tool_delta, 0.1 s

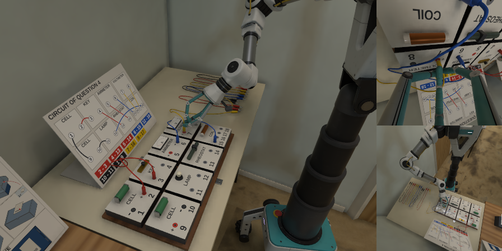R -14 627 854, -68 72 -12, -51 -59 -63, 12, tips 0 -2 198, 12 8 198, 18 -10 178. Base. Camera 711, 0 60 80, 100 0 0

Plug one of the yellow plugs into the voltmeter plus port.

R503500502500500500488t500501500i489493495m500500500 B500500500
